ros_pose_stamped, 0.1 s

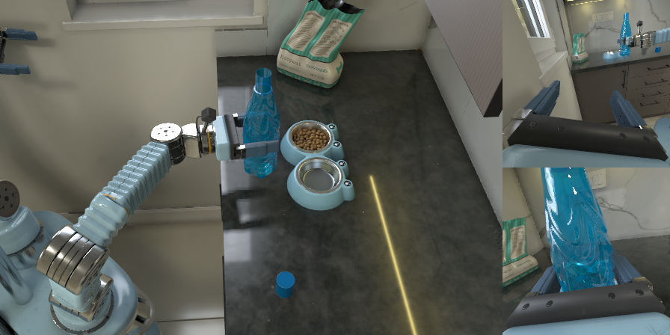R 523 -385 1001, 78 -62 0, -62 -78 4, 81. L 346 294 972, 65 -75 -7, -73 -60 -32, 94. Camera -105 -872 1823, 49 42 -77, 66 -75 1
right_pose: {position: {x: 0.5231, y: -0.3846, z: 1.0007}, orientation: {x: 0.671, y: -0.221, z: 0.663, w: 0.246}}
right_gripper: {position: 0.0813}
left_pose: {position: {x: 0.3461, y: 0.2943, z: 0.9721}, orientation: {x: 0.608, y: -0.407, z: 0.658, w: 0.178}}
left_gripper: {position: 0.0940}

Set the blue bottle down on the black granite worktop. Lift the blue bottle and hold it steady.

right_pose: {position: {x: 0.5246, y: -0.3790, z: 0.9830}, orientation: {x: 0.669, y: -0.228, z: 0.667, w: 0.236}}
right_gripper: {position: 0.0716}
left_pose: {position: {x: 0.3457, y: 0.2943, z: 0.9723}, orientation: {x: 0.607, y: -0.407, z: 0.658, w: 0.178}}
